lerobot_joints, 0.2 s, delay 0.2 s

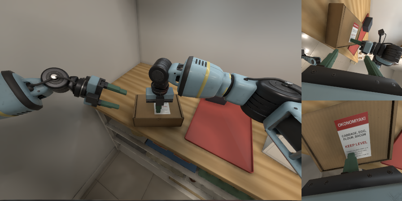R joints 109 15 -87 84 85 -92 67, 525 -35 88, 0 0 -100, 2 -100 0, 0. L joints 105 57 -85 106 -49 45 -147, 503 128 178, 8 -86 -50, 4 -49 87, 80. Torso joints 431. Base. Head 0 45. Camera 182 1 494, 71 0 -71, 0 -100 0
{"right_j1.pos": 109.3, "right_j2.pos": 15.1, "right_j3.pos": -86.8, "right_j4.pos": 83.9, "right_j5.pos": 85.3, "right_j6.pos": -91.7, "right_j7.pos": 67.4, "right_grip.pos": 0, "left_j1.pos": 105.4, "left_j2.pos": 57.5, "left_j3.pos": -84.8, "left_j4.pos": 106.0, "left_j5.pos": -48.7, "left_j6.pos": 45.0, "left_j7.pos": -146.6, "left_grip.pos": 73, "t1.pos": 431.2, "forward.pos": 0.0, "left.pos": 0.0, "turn_left.pos": 0.0, "pan.pos": 0.1, "tilt.pos": 45.0}

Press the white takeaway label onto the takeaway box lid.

{"right_j1.pos": 112.3, "right_j2.pos": 18.4, "right_j3.pos": -85.9, "right_j4.pos": 87.0, "right_j5.pos": 88.2, "right_j6.pos": -93.5, "right_j7.pos": 67.5, "right_grip.pos": 14, "left_j1.pos": 105.4, "left_j2.pos": 57.5, "left_j3.pos": -84.9, "left_j4.pos": 106.2, "left_j5.pos": -48.8, "left_j6.pos": 44.9, "left_j7.pos": -146.5, "left_grip.pos": 73, "t1.pos": 431.6, "forward.pos": 0.1, "left.pos": -0.1, "turn_left.pos": 0.0, "pan.pos": 0.0, "tilt.pos": 45.0}
